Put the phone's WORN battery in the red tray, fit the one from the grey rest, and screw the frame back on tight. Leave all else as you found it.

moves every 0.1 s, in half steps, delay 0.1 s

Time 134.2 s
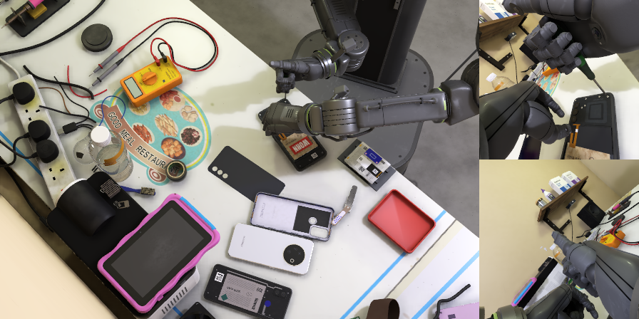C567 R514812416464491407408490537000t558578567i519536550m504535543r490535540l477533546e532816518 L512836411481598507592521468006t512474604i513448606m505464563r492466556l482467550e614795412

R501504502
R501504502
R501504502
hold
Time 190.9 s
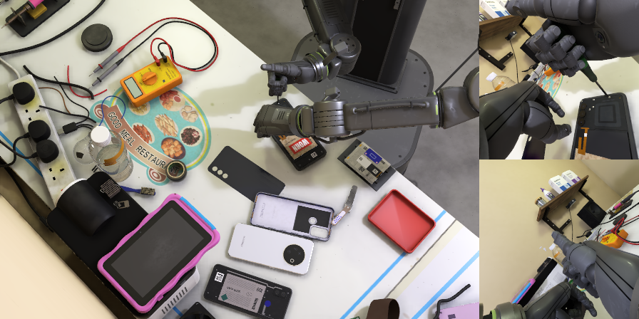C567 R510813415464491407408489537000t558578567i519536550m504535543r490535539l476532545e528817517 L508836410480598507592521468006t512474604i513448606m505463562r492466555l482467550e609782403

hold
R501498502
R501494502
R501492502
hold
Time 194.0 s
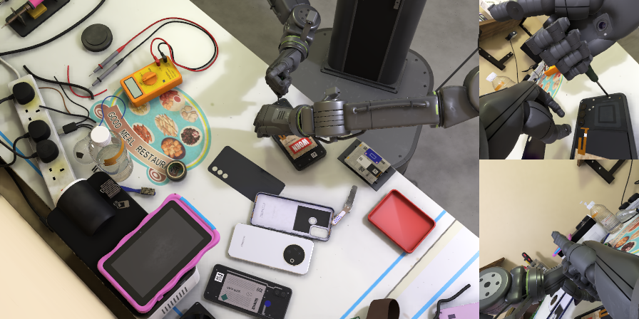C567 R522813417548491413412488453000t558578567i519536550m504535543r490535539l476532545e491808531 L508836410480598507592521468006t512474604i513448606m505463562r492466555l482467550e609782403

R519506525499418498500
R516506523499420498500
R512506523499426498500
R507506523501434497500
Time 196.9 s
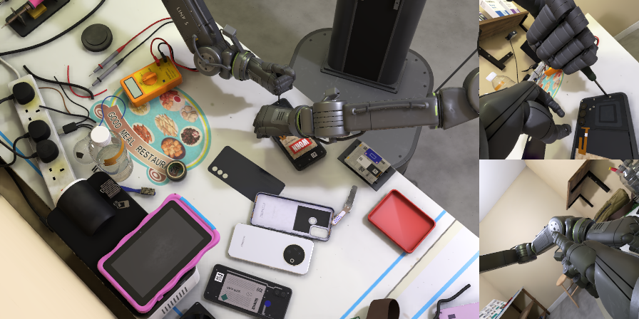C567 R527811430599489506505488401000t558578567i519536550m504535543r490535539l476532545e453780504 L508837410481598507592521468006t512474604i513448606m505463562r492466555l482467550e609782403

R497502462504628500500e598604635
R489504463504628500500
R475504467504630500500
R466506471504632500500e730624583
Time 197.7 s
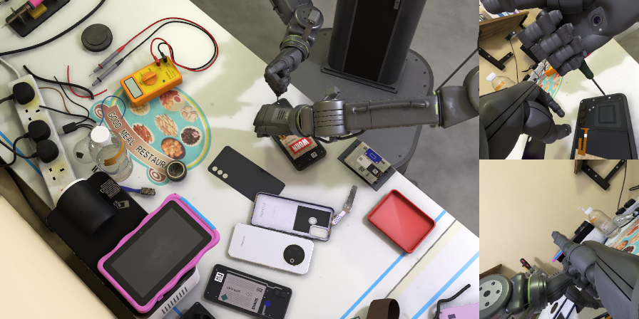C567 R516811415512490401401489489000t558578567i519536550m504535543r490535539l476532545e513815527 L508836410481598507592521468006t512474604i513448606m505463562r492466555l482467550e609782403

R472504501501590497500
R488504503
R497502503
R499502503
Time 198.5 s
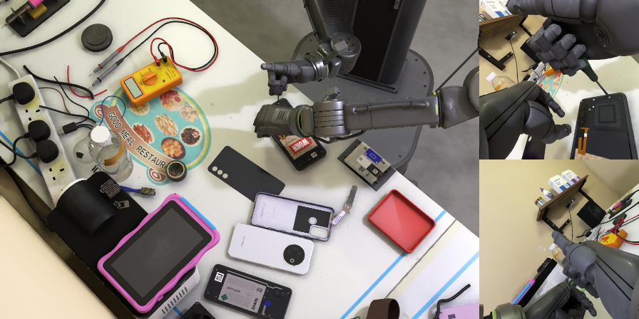C567 R510813415464491407408490537000t558578567i519536550m504535543r490535539l476532545e529817517 L508836410480598507592521468006t512474604i513448606m505463562r492466555l482467550e609782403

hold
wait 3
R499504503
R502506504
R503506503498492501500
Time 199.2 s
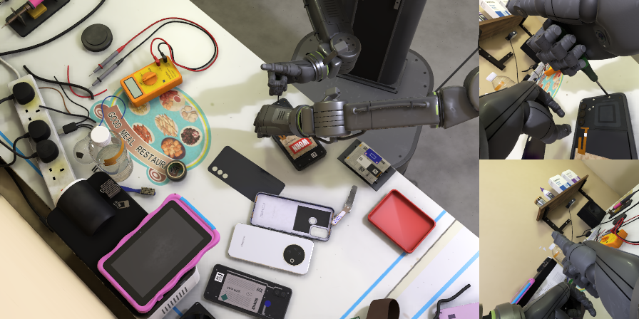C567 R510813415464491407408490537000t558578567i519536550m504535543r490535539l476532545e529817517 L508836410480598507592521468006t512474604i513448606m505463562r492466555l482467550e609782403

R507506501498482501500
R512506502498470501500
R514504503498460501500
R517504504498452501500e413492536
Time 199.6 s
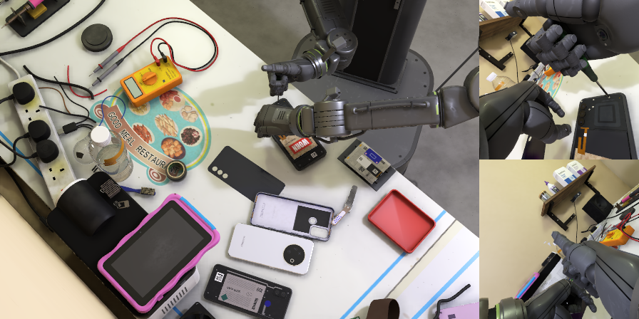C567 R512813415478491403403489523000t558578567i519536550m504535543r490535539l476532545e523817521 L508836410480598507592521468006t512474604i513448606m505463562r492466555l482467550e609782403

R519504505497444499500e395486535
R523504508497434499500
R526506511498426501500
R528506514498422501500
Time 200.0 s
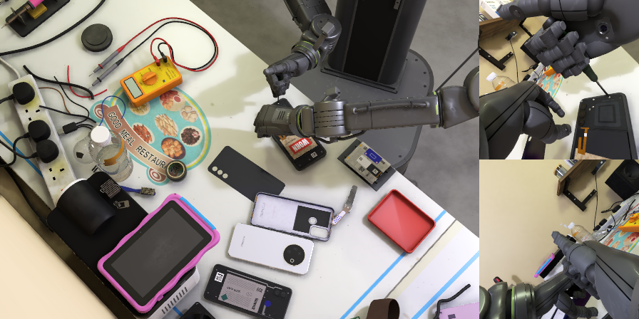C567 R517813415514491401401489487000t558578567i519536550m504535543r490535539l476532545e505813528 L508836410480598507592521468006t512474604i513448606m505463562r492466555l482467550e609782403

R527504517500418500500
R526504520499416498500
R523504523499416498500
R521504524499416498500
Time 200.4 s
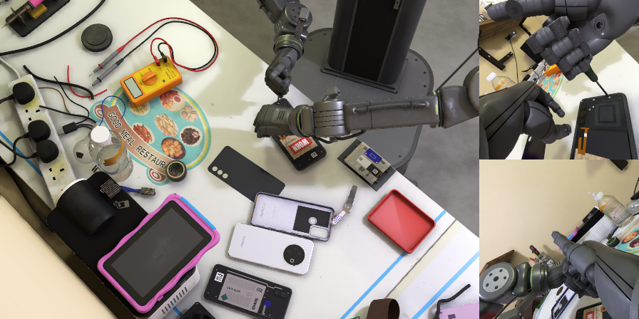C567 R523813418558491419419489443000t558578567i519536550m504535543r490535539l476532545e481804528 L508836410480598507592521468006t512474604i513448606m505463562r492466555l482467550e609782403

R517506525499420498500
R513506525502428499500
R509506522502436499500
R507506521502442499500
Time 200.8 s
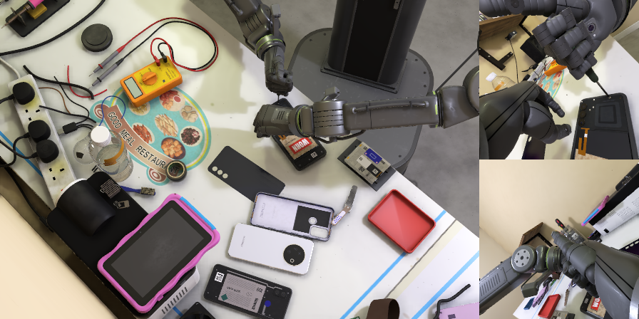C567 R526813423587491451450489414000t558578567i519536550m504535543r490535539l476532545e463791519 L508836410481598507593521468006t512474604i513448606m505463562r492466555l482467550e609782403

R504506520501446497500
R502506521501450497500
R501506519501452497500
R501506519501452497500
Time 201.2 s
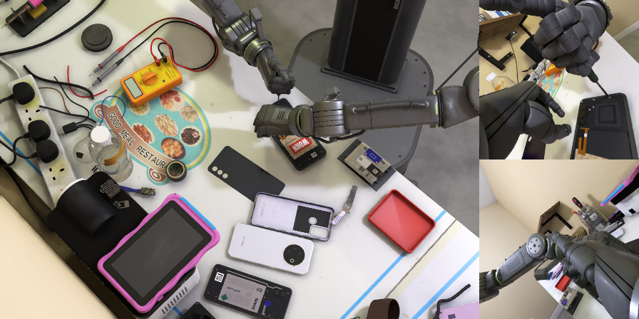C567 R527813427597491478477489403000t558578567i519536550m504535543r490535539l476532545e455783509 L508836410481598507593521468006t512474604i513448606m505463562r492466555l482467550e609782403

R499506518501452497500
R497506519501452497500
R497506519502452499500
R496506517502452499500
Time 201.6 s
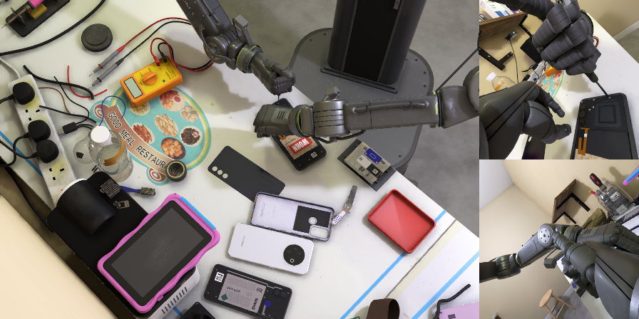C567 R527813430599492506505489401000t558578567i519536550m504535543r490535539l476532545e452779501 L508836410481598507593521468006t512474604i513448606m505463562r492466555l482467550e609782403

R496506517502452499500
R494506516501458497500
R495504513501464497500
R498502510502476499500
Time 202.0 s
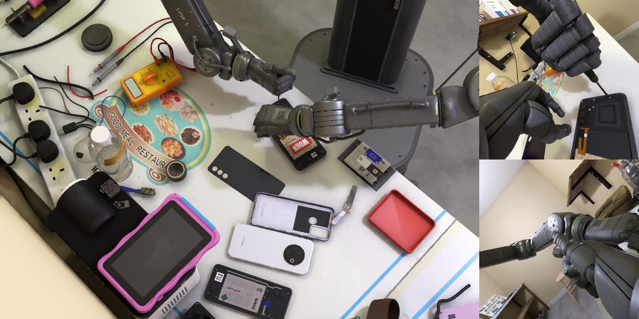C567 R526813434595492530529489405000t558578567i519536550m504535543r490535539l476532545e452777494 L508836410481598507592521468006t512474604i513448606m505463562r492466555l482467550e609782403

R500498506
R502494504
R501490502
R501490502501500497500
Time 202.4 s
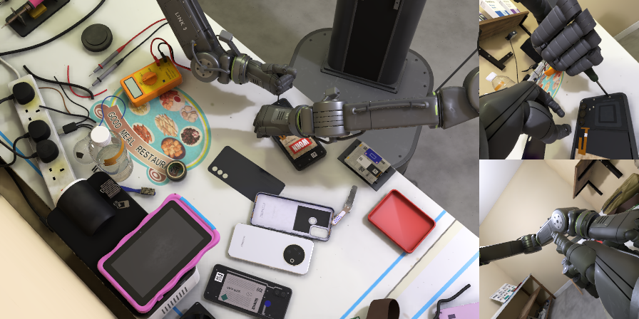C567 R526813434593492535534489407000t558578567i519536550m504535543r490535539l476532545e452776493 L508837410481598507593521468006t512474604i513448606m505463562r492466555l482467550e609782403

hold
hold
hold
hold
R507496486499542498500
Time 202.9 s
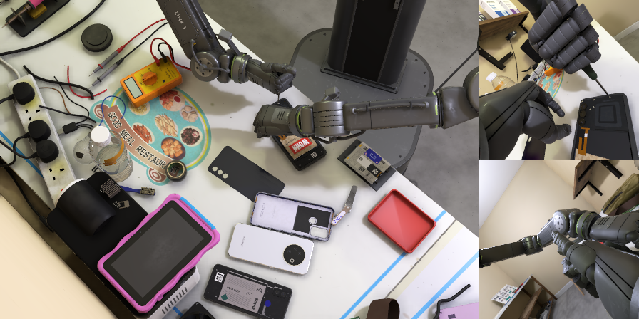C567 R526812434593491535534489407000t558578567i519536550m504535543r490535539l476532545e451776493 L508836410481598507593521468006t512474604i513448606m505463562r492466555l482467550e609782403

R512494471499586498500
R511494463500618500500
R505498461503626501500e550570624
R497502462504628500500e590602627
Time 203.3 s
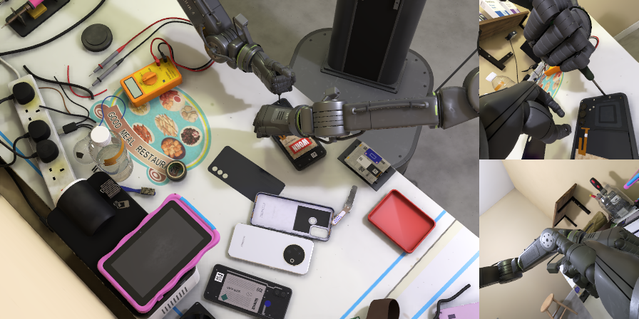C567 R527810426597489479478487403000t558578567i519536550m504535543r490535539l476532545e455782509 L508836410481598507592521468006t512474604i513448606m505463562r492466555l482467550e609782403

R489504463504628500500
R475506467504630500500
R466508471506632500500
R460508478506634500500
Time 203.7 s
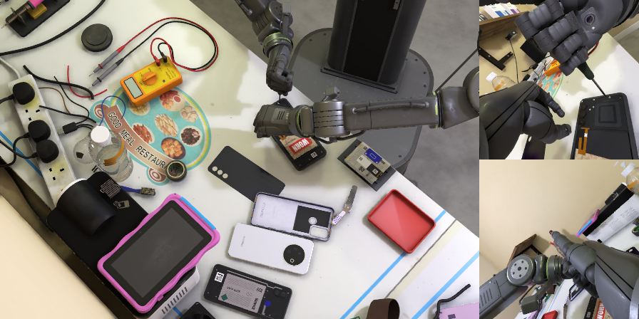C567 R523810418557488419418488444000t558578567i519536550m504535543r490535539l476532545e481804527 L508836410481598507593521468006t512474604i513448606m505463562r492466555l482467550e609782403

R458508483506634498500e732588489
R457506490504634498500
R459506495503626497500e708540421
R474504500501588497500e655518435
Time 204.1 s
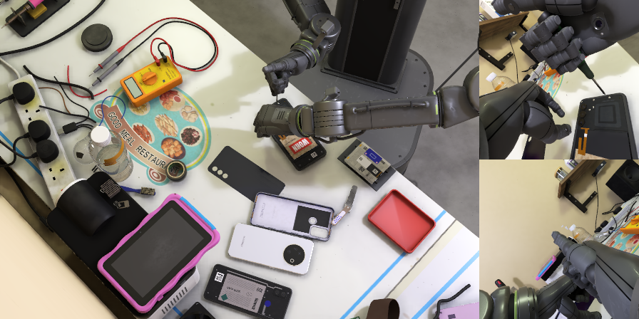C567 R512812415484490402402489517000t558578567i519536550m504535543r490535539l476532545e518817522 L508836410481598507592521468006t512474604i513448606m505463562r492466555l482467550e609782403

R488504503501548497500e593504463
R497504503e542498487
R498504505e516498496
R499504503e506500498
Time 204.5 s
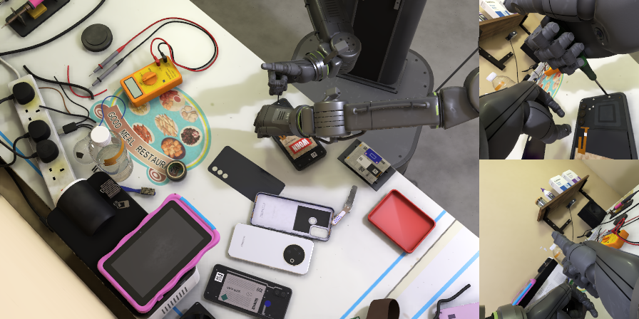C567 R510813415464491407408490537000t558578567i519536550m504535543r490535539l476532545e530817518 L508836410480598507592521468006t512474604i513448606m505463562r492466555l482467550e609782403

R501504502500500500500
hold
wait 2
R502504504
R502506504500498500500
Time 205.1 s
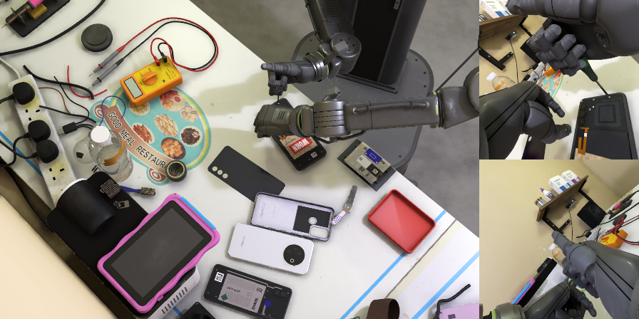C567 R510813415464491407408489537000t558578567i519536550m504535543r490535539l476532545e530817518 L508836410480598507592521468006t512474604i513448606m505463562r492466555l482467550e609782403

R505506502500490500500
R507506501500482500500
R510506502498470501500
R514504503497462499500
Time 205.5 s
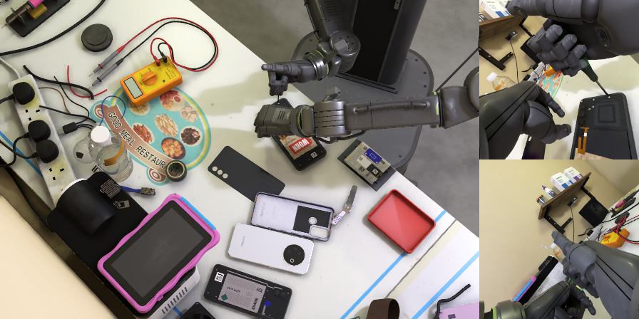C567 R511813415470492405405489531000t558578567i519536550m504535543r490535539l476532545e527817520 L508836410480598507592521468006t512474604i513448606m505463562r492466555l482467550e609782403

R517504504497452499500e413492536
R519506505497444499500e395486535
R523506508498434501500e378478536
R526506511498428501500e372468532
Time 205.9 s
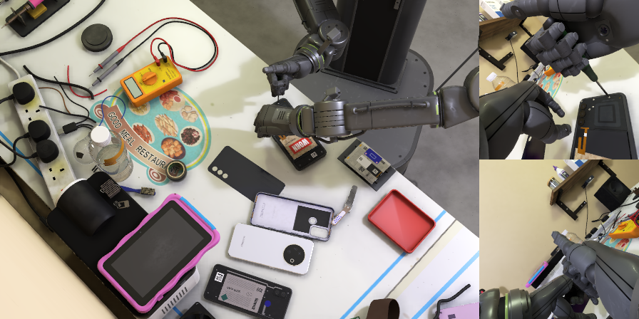C567 R515813415498491400401489503000t558578567i519536550m504535543r490535539l476532545e512815527 L508836410480598507592521468006t512474604i513448606m505463562r492466555l482467550e609782403

R528504514497422499500e360458524
R527504517497418499500
R524504520499416498500
R523504523499416498500
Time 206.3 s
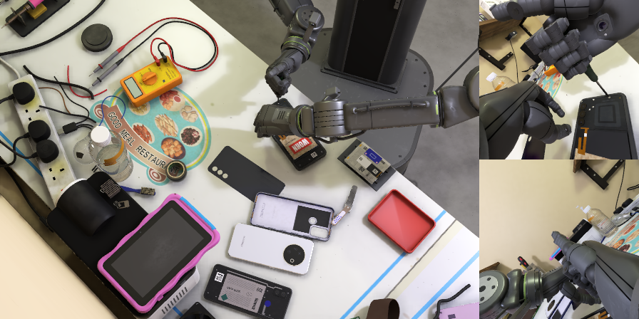C567 R521813417542491410410489459000t558578567i519536550m504535543r490535539l476532545e488807529 L508836410480598507592521468006t512474604i513448606m505463562r492466555l482467550e609782403

R521504524499418498500
R516506523499420498500
R512506523502426499500
R509506522502434499500
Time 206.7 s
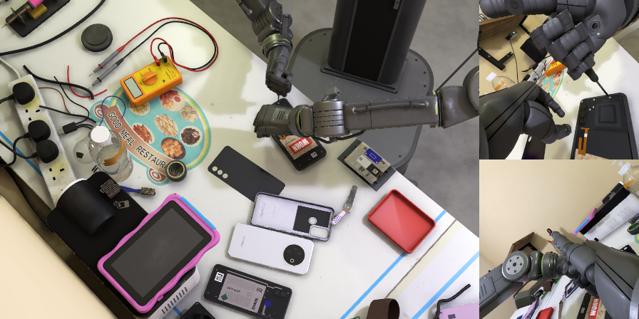C567 R526813421579491439438488422000t558578567i519536550m504535543r490535539l476533545e466794521 L508836410481598507593521468006t512474604i513448606m505463562r492466555l482467550e609782403

R507506521502442499500
R504506520501448497500
R501506519501450497500
R501506519501452497500
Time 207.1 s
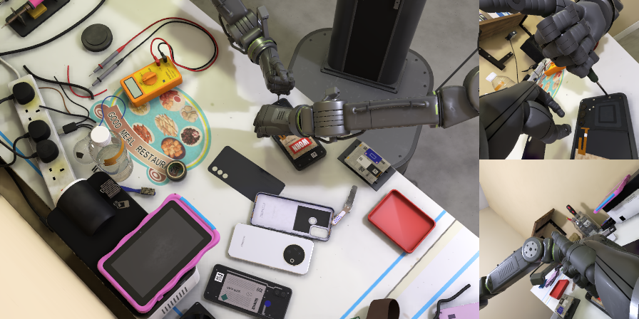C567 R527813425595492468468489406000t558578567i519536550m504535543r490535539l476533545e456785512 L508836410481598507593521468006t512474604i513448606m505463562r492466555l482467550e609782403

R499506518501452497500
R499506518501452497500
R497506519501452497500
R497506519501452497500
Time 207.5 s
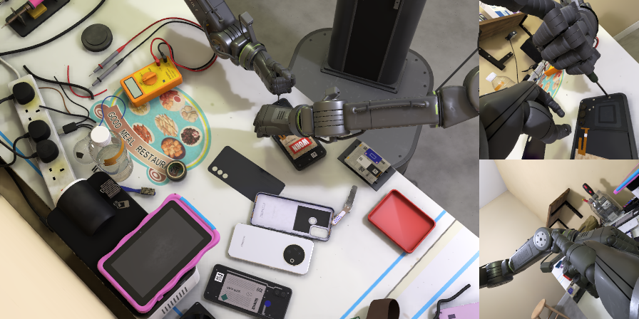C567 R527813429600492495495489401000t558578567i519536550m504535543r490535539l476532545e453779503 L508836410481598507593521468006t512474604i513448606m505463562r492466555l482467550e609782403

R496506517501452497500
R494506518502452499500
R494506516502458499500
R495506513502464499500
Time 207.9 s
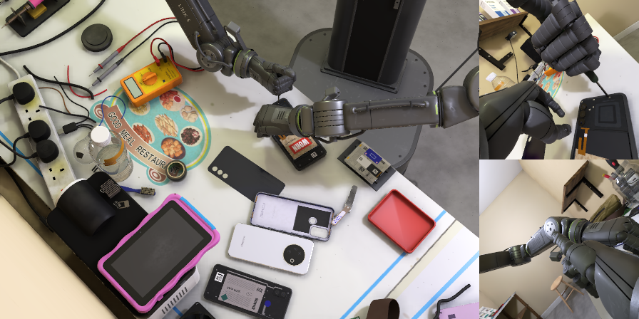C567 R527813433597492523522489403000t558578567i519536550m504535543r490535539l476532545e452777496 L508836410481598507593521468006t512474604i513448606m505463562r492466555l482467550e609782403

R497502508501476497500
R500498504
R501494502
R501490502
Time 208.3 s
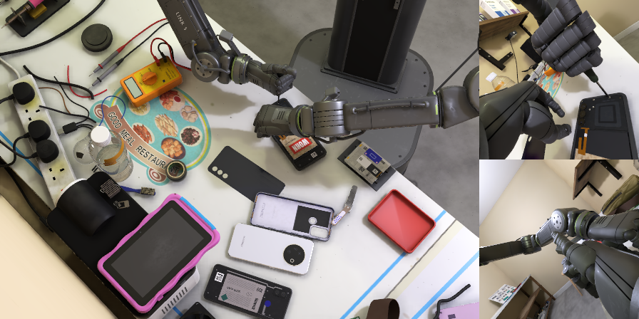C567 R526813434593492535534489407000t558578567i519536550m504535543r490535539l476532545e452777493 L508837410481598507593521468006t512474604i513448606m505463562r492466555l482467550e609782403

hold
hold
hold
hold
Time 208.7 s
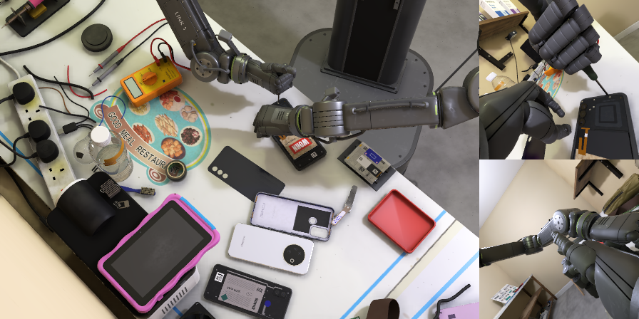C567 R526812434593491535534489407000t558578567i519536550m504535543r490535539l476532545e452776493 L508836410481598507592521468006t512474604i513448606m505463562r492466555l482467550e609782403

hold
R507496486500544500500
R512494471499586498500
R511494463500618500500
R506498463502626499500
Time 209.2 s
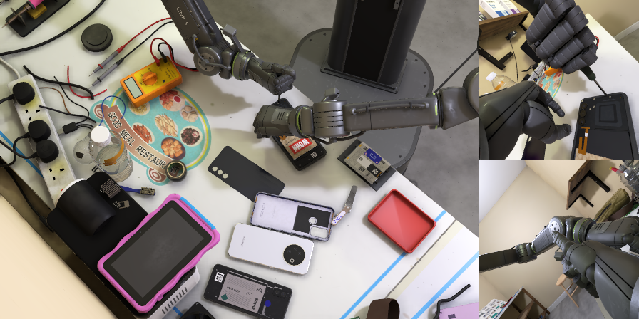C567 R527811430599489507505487401000t558578567i519536550m504535543r490535539l476532545e453780504 L508837410481598507592521468006t512474604i513448606m505463562r492466555l482467550e609782403

R497502462504628500500e592602631
R487504464504628500500
R475506467506630500500
R466508471506632500500
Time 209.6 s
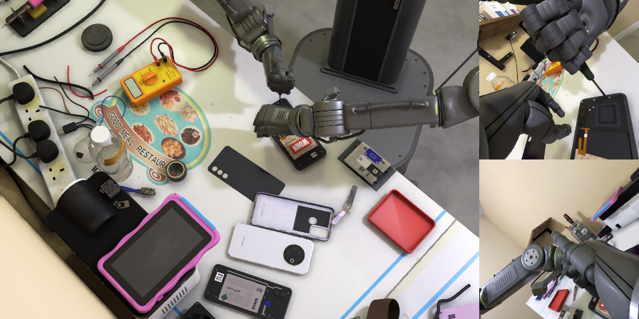C567 R526810420578488438437487423000t558578567i519536550m504535543r490535539l476532545e473799525 L508836410481598507593521468006t512474604i513448606m505463562r492466555l482467550e609782403

R458508478506634498500
R456506484506634498500e734586489
R455506491504634498500e722562446
R460506497504626498500e697540417
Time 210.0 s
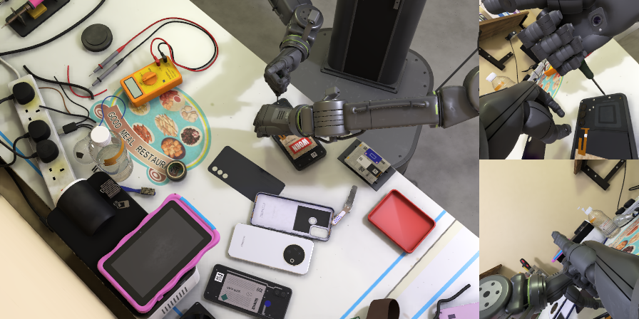C567 R516811415512489401401489489000t558578567i519536550m504535543r490535539l476532545e511815526 L508836410481598507592521468006t512474604i513448606m505463562r492466555l482467550e609782403

R475506502502588499500
R490504502501548497500
R497504503
R499504503
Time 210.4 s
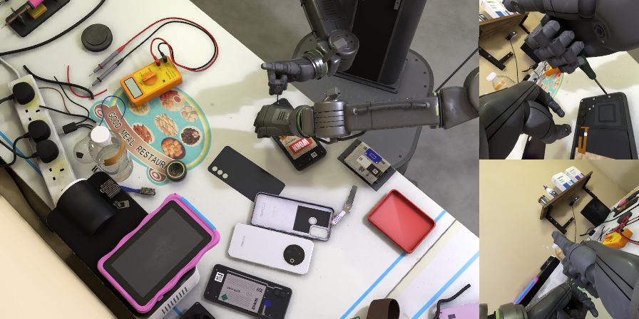C567 R511812415465491407407489536000t558578567i519536550m504535543r490535539l476532545e528817517 L508836410480598507592521468006t512474604i513448606m505463562r492466555l482467550e609782403

R499504503
hold
R501502502
hold
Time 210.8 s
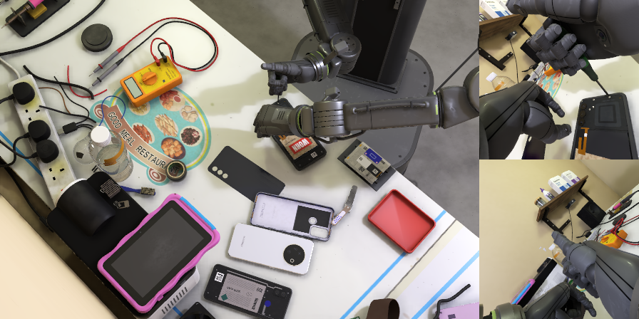C567 R510813415464491407408489537000t558578567i519536550m504535543r490535539l476532545e528817517 L508836410480598507592521468006t512474604i513448606m505463562r492466555l482467550e609782403

hold
R501504502
R501506502498498501500
R505508502498490501500
R507506501498480501500
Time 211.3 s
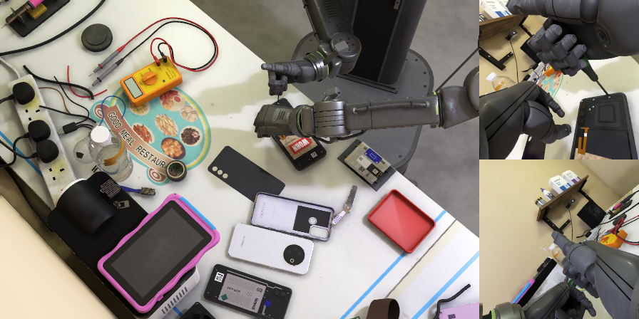C567 R511813415465491407407489536000t558578567i519536550m504535543r490535539l476532545e527817518 L508836410480598507592521468006t512474604i513448606m505463562r492466555l482467550e609782403

R512506502498470501500
R514506503497462499500
R517506504497452499500
R519506505497444499500
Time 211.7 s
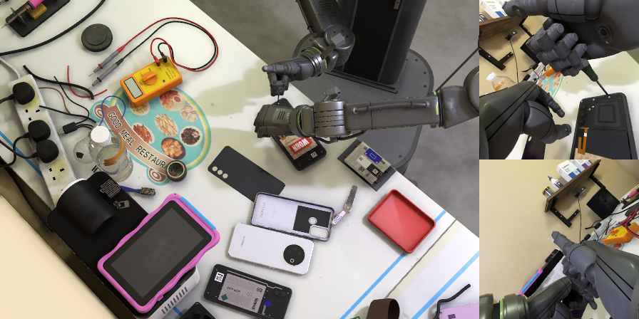C567 R513813415485492401402489516000t558578567i519536550m504535543r490535539l476532545e520816523 L508836410480598507592521468006t512474604i513448606m505463562r492466555l482467550e609782403

R523506508497434499500
R526506511497428499500
R528506514497422499500
R527506517497418499500e348446505
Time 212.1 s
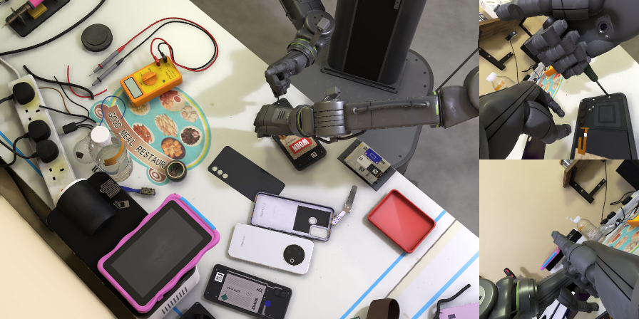C567 R519813416525491404403489476000t558578567i519536550m504535543r490535539l476532545e501812529 L508836410480598507592521468006t512474604i513448606m505463562r492466555l482467550e609782403

R526506520497416499500e343436488
R523506523499416498500
R521506524499418498500
R517506525499420498500
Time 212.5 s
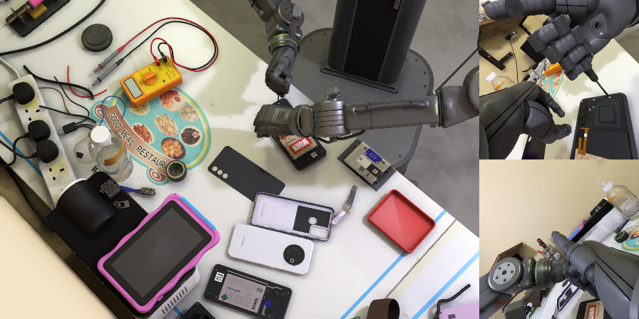C567 R524813419567491426426489434000t558578567i519536550m504535543r490535539l476532545e476800526 L508836410480598507592521468006t512474604i513448606m505463562r492466555l482467550e609782403

R513506525499426498500
R507506523501434497500
R507506521502442499500
R504506520502448499500
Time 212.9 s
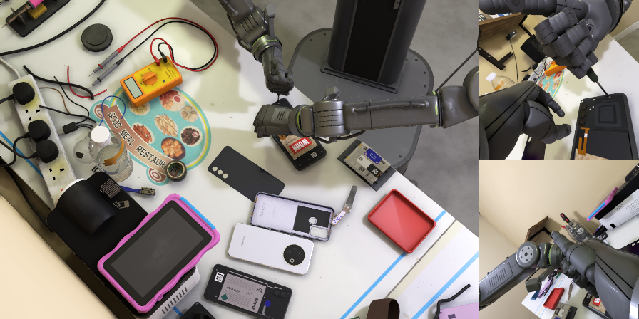C567 R527813424590491458457489410000t558578567i519536550m504535543r490535539l476532545e460788516 L508836410481598507593521468006t512474604i513448606m505463562r492466555l482467550e609782403

R503506518501450497500
R501506519501452497500
R500506520501452497500
R500506520501452497500
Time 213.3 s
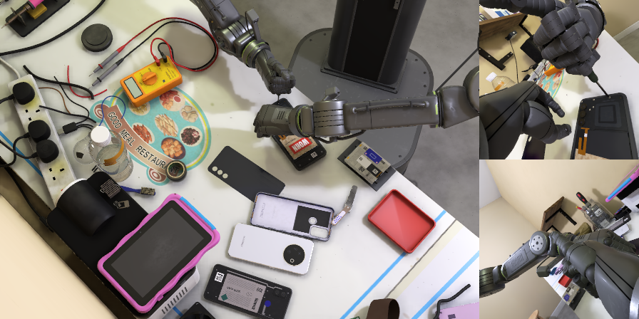C567 R527813428599492485484489402000t558578567i519536550m504535543r490535539l476532545e454782508 L508836410481598507593521468006t512474604i513448606m505463562r492466555l482467550e609782403

R497506519501452497500
R497506519501452497500
R496506517502452499500
R496506517502452499500
